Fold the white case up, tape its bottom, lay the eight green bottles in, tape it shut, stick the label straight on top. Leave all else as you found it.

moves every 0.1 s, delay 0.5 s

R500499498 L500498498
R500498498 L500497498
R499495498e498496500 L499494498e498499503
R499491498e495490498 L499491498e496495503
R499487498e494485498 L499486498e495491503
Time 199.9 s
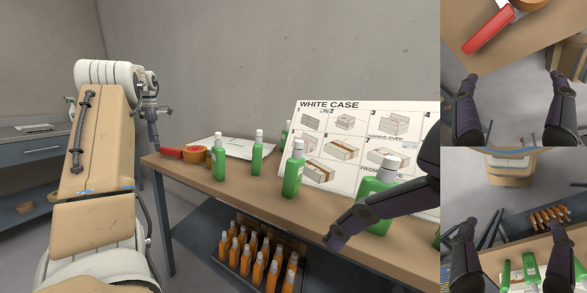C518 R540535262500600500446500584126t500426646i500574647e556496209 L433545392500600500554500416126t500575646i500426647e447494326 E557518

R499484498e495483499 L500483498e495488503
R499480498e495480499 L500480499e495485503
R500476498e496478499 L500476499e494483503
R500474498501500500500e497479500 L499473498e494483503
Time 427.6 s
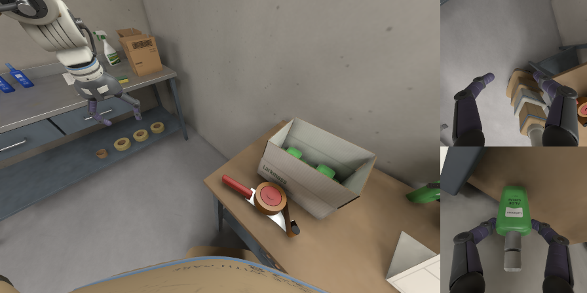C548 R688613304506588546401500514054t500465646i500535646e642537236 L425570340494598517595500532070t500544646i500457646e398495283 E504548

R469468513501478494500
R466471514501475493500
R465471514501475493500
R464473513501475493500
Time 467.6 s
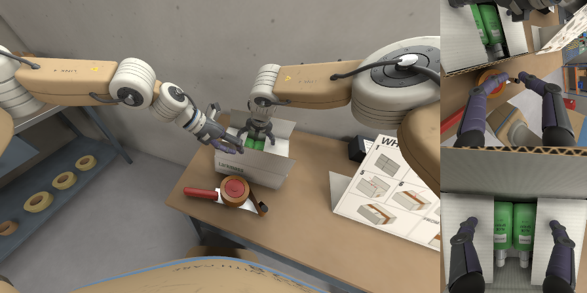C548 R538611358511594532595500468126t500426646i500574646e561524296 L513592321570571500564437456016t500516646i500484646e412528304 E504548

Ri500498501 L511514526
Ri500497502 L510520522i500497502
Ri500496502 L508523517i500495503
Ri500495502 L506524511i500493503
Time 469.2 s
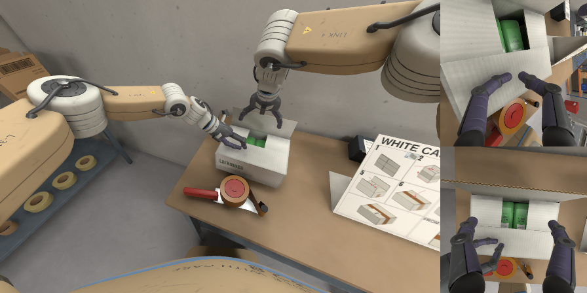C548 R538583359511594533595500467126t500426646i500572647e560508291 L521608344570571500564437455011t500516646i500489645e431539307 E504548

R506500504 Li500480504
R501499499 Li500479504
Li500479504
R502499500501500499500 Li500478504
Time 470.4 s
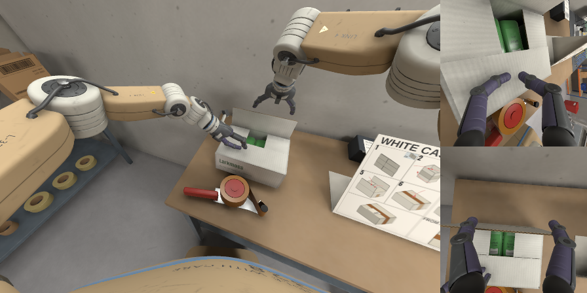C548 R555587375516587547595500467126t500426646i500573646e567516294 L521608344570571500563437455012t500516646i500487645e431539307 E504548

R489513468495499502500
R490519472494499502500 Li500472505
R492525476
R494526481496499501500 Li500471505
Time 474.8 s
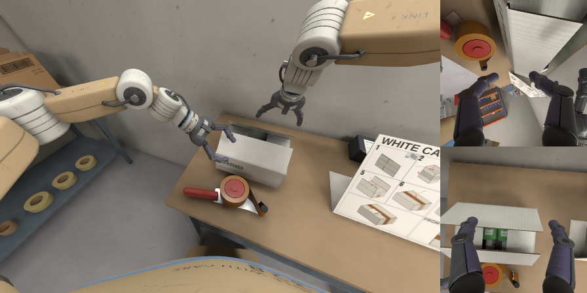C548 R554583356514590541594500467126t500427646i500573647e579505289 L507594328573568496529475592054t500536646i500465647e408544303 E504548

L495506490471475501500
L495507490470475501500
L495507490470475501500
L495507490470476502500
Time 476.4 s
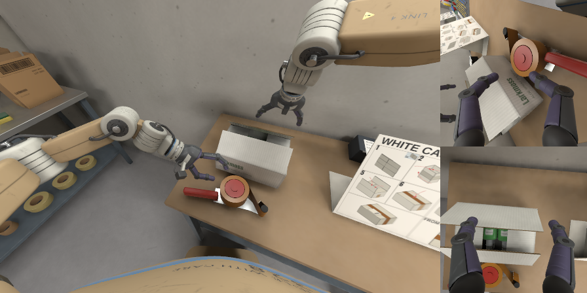C548 R554583356514590541594500467126t500427646i500573647e579505289 L498608313577563491438573472054t500536646i500465647e397566292 E504548

L495506490470478503500
L495506491470478503500
L496505492475481502500
L498504493481486501500
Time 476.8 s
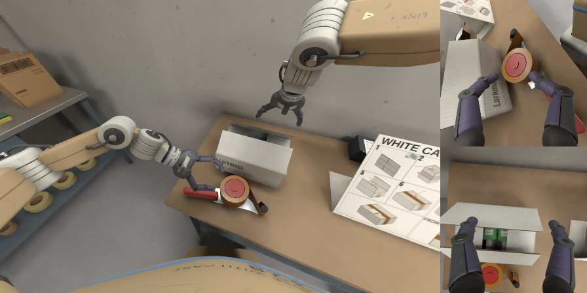C548 R554583356514590541594500467126t500427646i500573647e579505289 L496611309579561490454547425054t500536646i500465647e394570288 E504548

L499502496489492501500
L500500498
L501499499500500500500
hold
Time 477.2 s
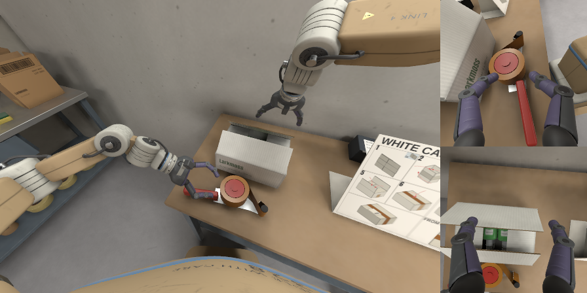C548 R554583356514590541594500467126t500427646i500573647e579505289 L494614306580559489480510403054t500536646i500465647e392574284 E504548

L500500499
L499510499
L499522500
L500528499
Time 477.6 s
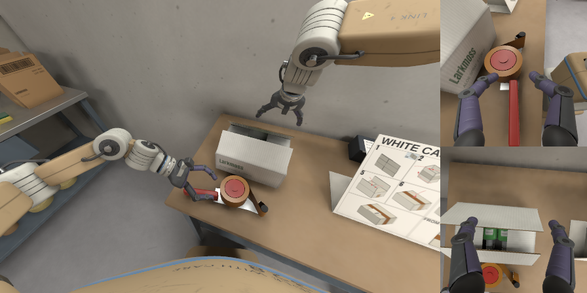C548 R554583357514590541594500467126t500427646i500573647e579505289 L494615305580559489487500401054t500536646i500465647e392575283 E504548

L501528499
L501523499
L500518499
L500511499
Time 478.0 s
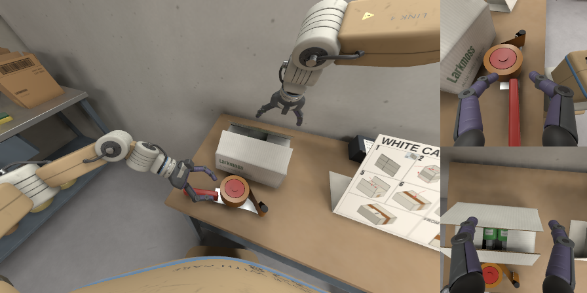C548 R554583357514590541594500467126t500427646i500573647e579505290 L493620306580559489487500401054t500536646i500465647e392577282 E504548

L500507498
hold
L501500499
hold
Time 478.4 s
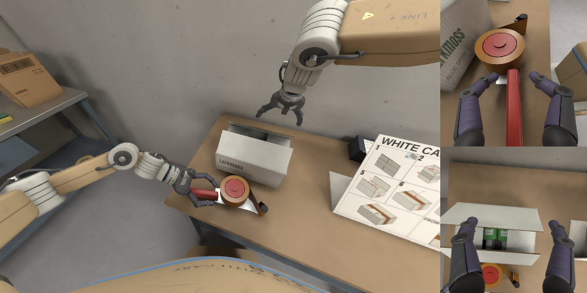C548 R554583357514590541594500467126t500427646i500573647e579505289 L493630306580558489486500401054t500536646i500465647e394581280 E504548

hold
hold
hold
L501498499
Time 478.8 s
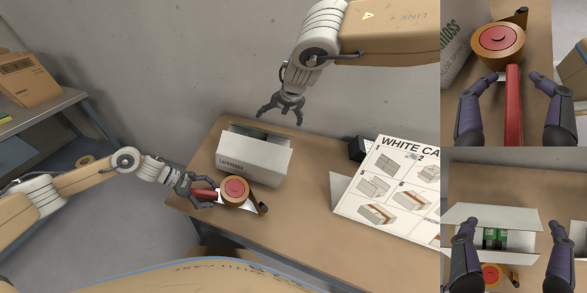C548 R554583357514590541594500467126t500427646i500573647e579505289 L493632306580559489487500401054t500536646i500465647e394582280 E504548

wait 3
Lt500495500i500505500
hold
Lt500495500i500505500
Lt500495500i500505500
Lt500495500i500505500
Lt500495500i500505500
Lt500495500i500505500
Lt500495500i500505500
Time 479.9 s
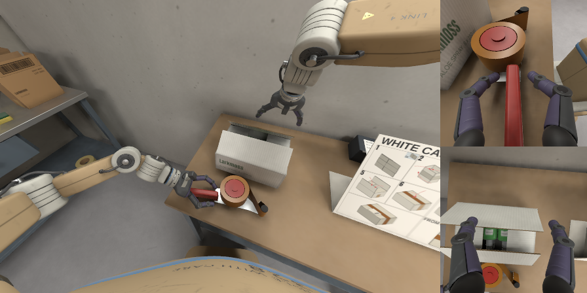C548 R554583357514590541594500467126t500427646i500573647e579505289 L493632306580559489487500401047t500532646i500469647e394582280 E504548

Lt500495500i500505500
Lt500495500i500505500
Lt500495500i500505500
Lt500495500i500505500
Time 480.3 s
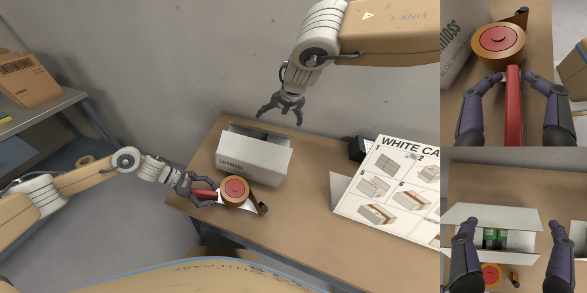C548 R554583357514590541594500467126t500427646i500573647e579505289 L493632306580559489487500401035t500526646i500474647e394582280 E504548

Lt500495500i500505500
Lt500496499i500507498
Lt500487494i500521491
Lt500478489i500533482
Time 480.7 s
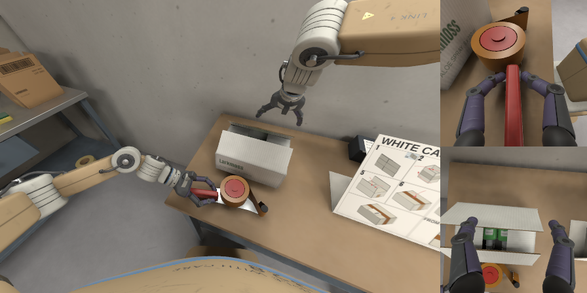C548 R554583357514590541594500467126t500427646i500573647e579505289 L493632306580559489487500401023t500519646i500480647e394582280 E504548

L501497499t500476487i500536479
L501493499t500476487i500537479
L501489499t500476488
L502488499
L503486499
L504485498
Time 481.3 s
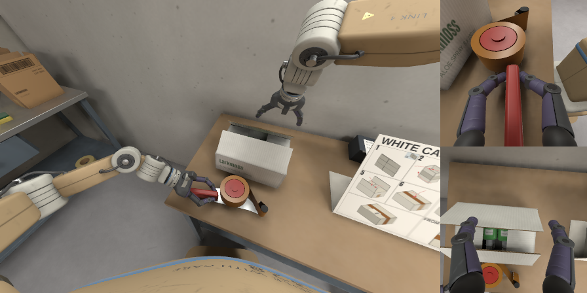C548 R554583357514590541594500467126t500427646i500573647e579506289 L493632306580559489487500401016t500515645i500483646e394582280 E504548

L503481498
L502474499
L501469499
L500468499e497485509
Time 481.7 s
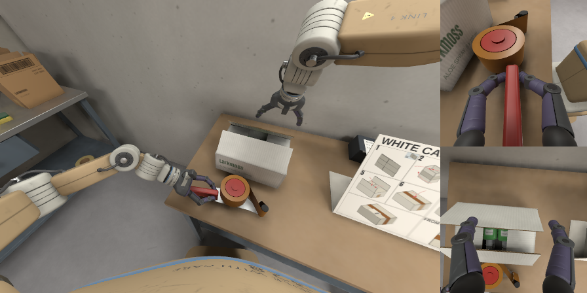C548 R554583356514590541594500467126t500427646i500573647e579505289 L494629306580559489487500401015t500515645i500483646e394580281 E504548

L500475499
L501486499
L501495499
hold
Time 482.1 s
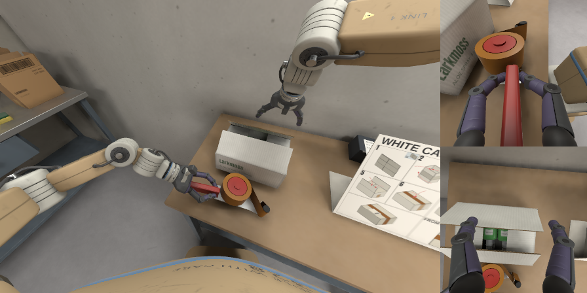C548 R554583356514590541594500467126t500427646i500573647e579505289 L495620305580559489487500401015t500515645i500483646e393577283 E504548

hold
R499497487500498503500 L500491498501502498500
R497496475501497506500 L500484498502502498500
R495493462502495510500 L501476499
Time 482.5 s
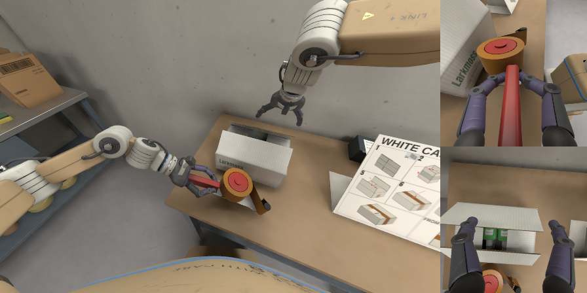C548 R554583356514590541594500467126t500427646i500573647e579506289 L495613305580559489487500401015t500515645i500483646e393574285 E504548

R493493456502494513500 L501473499
R493493459502494513500 L501475499
R495495469501495510500 L501481499499499499500
R497497483 L501488499498499499500
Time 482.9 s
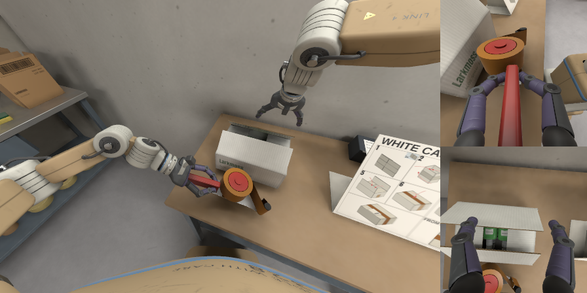C548 R553583353511590542595503469126t500427646i500573647e585504287 L495611305580559488485500401015t500515645i500483646e392573285 E504548

R498498493499499502500
hold
hold
hold
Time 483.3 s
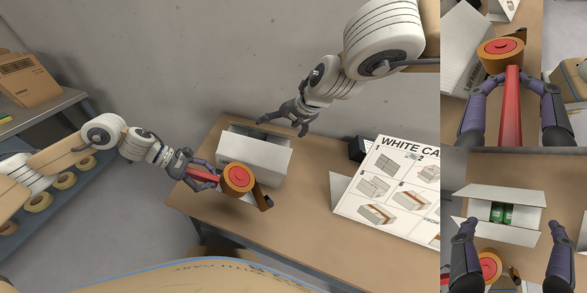C548 R550580338493589546595519477126t500427646i500573647e601503282 L494602305580559489485501401015t500515645i500483646e392569288 E504548

hold
B499499495
B494498481
B489496463
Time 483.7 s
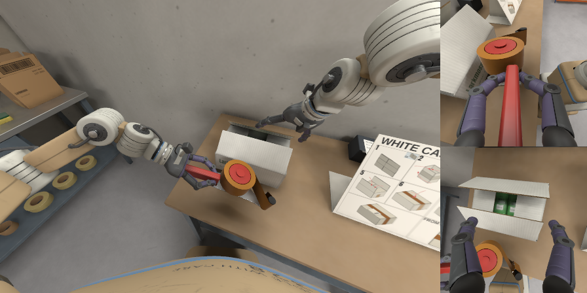C548 R549580335490589545595522478126t500427646i500573647e602503281 L495600305580559488486500401015t500515645i500483646e392569288 E504548

L501497497 B485494449
B483493444
B485493449
B489495464
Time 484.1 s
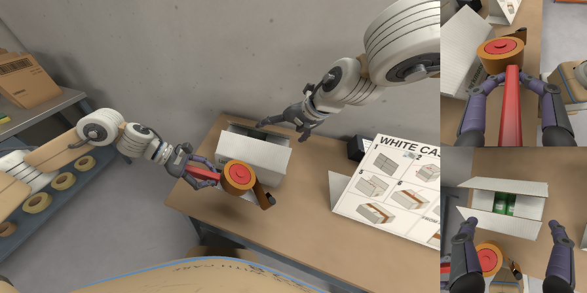C548 R549580335490589545595522478126t500427646i500573647e603503280 L495600305580558488486499401015t500515645i500483646e392569287 E504548

R498500501500500500500 B495497481
B504497485
B513494472
B520490456
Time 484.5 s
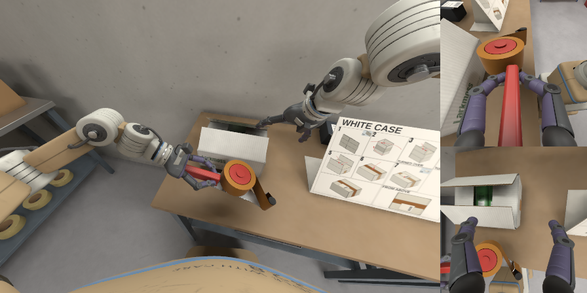C548 R549580335490589545595522478126t500427646i500573647e602503281 L494600305580559488486500401015t500515645i500483646e391569288 E504548

B523488447
B523488448
L500497496501500499500 B519490456
B511495475
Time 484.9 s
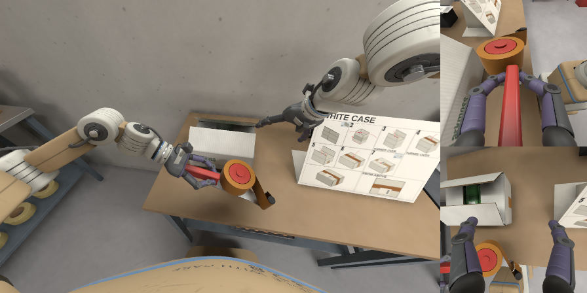C548 R549580336490589545595522478126t500427646i500573647e603504282 L495600306580558488486500401015t500515645i500483646e393569289 E504548

hold
R497497497
hold
hold
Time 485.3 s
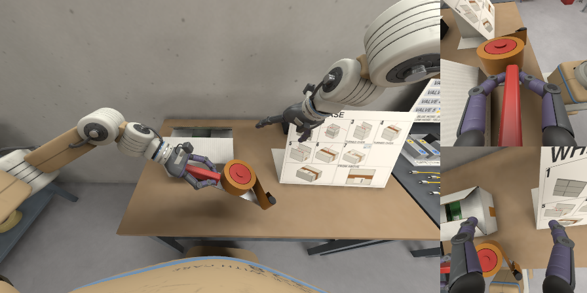C548 R549581335489589545595522478126t500427646i500573647e602504280 L494600305580559488486499401015t500515645i500483646e391569287 E504548

hold
hold
hold
Rt500501500 L500496498501500499500
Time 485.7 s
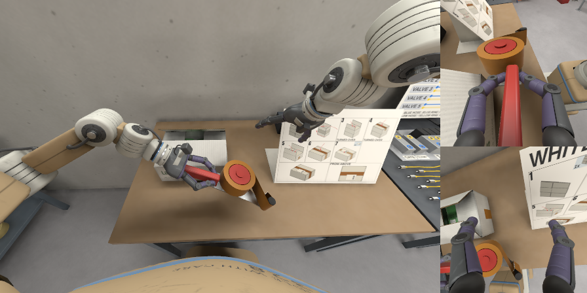C548 R549580335490589545595522478126t500427646i500573647e603503281 L495600305580558489486500401015t500515645i500483646e392569288 E504548

Rt500504501i500494502 L504487500505502501500
Rt500513504i500479505 L508474501509505503500
Rt500505502i500492503 L512461504514509506500
Rt500513502i500480503 L512453506518511508500e524452530
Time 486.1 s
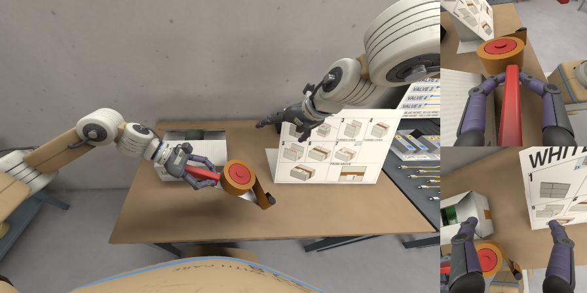C548 R549580335490589545595522478126t500427646i500573647e602504281 L495600305580559489486500401015t500515645i500483646e392569288 E504548

Rt500493497i500511496 L510448509520512508500e521435527
L506447512520512508500e517430519
L502448515520512508500e515431508
L500452516519511508500e515434500
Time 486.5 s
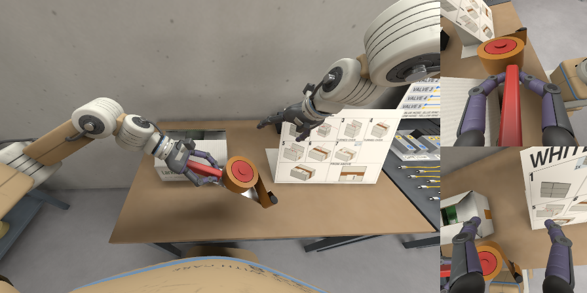C548 R549580335490589545595522478108t500436649i500560651e603504281 L497592307576564490479511403015t500515645i500483646e397562294 E504548

L498456517519511508500e513437493
L497457519520511508500e514443489
L496459521520511508500e514448485
L496461523521512508500e515455484
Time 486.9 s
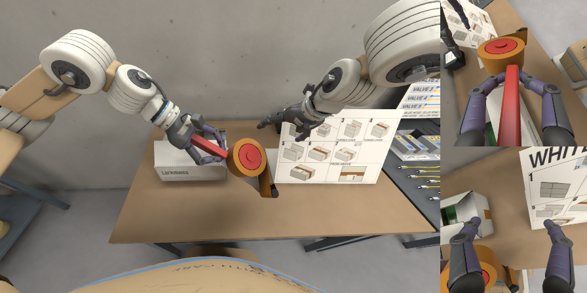C548 R549581335490589545595522478122t500429647i500568648e602504281 L500572312566575498460533415015t500515645i500483646e404534302 E504548

L497467523520511508500e516466487
L498471523521511508500e517469487
L501476524521511508500e517472486
L503480524520511508500
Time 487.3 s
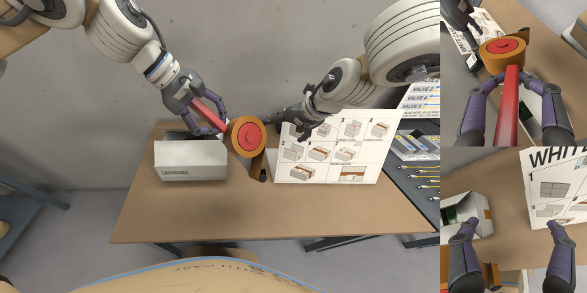C548 R549580335490589545595522478125t500428646i500570647e602503281 L498554321555583510441547434015t500515645i500483647e410509298 E504548

L506485524520511508500
R498498498 L510491523520511508500
R488498494501497500500 L516499523520511508500t500478489i500538477
R475497490503493500500 L522505522520511508500
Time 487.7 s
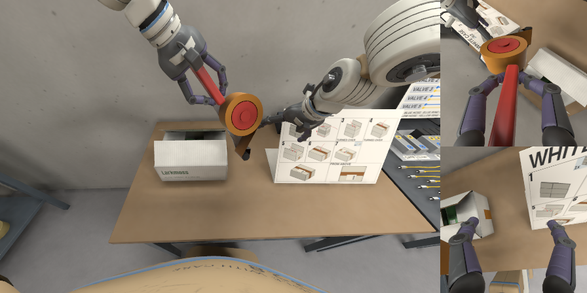C548 R549580335490589545595522478125t500428646i500570647e602504281 L498543332548584525426554461015t500514645i500482647e416495291 E504548

R461496485506489500500 L524510518514507505500
R450496481508486500500 L522511513507503502500
R445497480509483500500 L513507507
R444498482510482501500 L504502501
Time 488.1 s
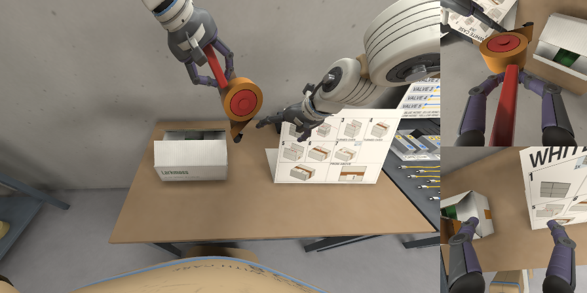C548 R547580334489589545595522480125t500428646i500570647e601503281 L502540343542581541414550489015t500514645i500482647e424491290 E504548

R447500487513480501500e472503510 L499499498501500498500
R452502492515480501500
R457505498517480501500
R461507506518482501500
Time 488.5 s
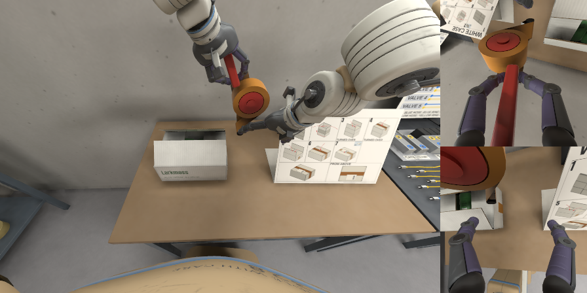C548 R528579328480584551597523500125t500428646i500570647e591501284 L510544349540578548411545501015t500514645i500482647e433493291 E504548

R462510515520483502500
R461511521521485502500
R460512527520488502500e489540514
R458511531519491502500e482534510 L500497498
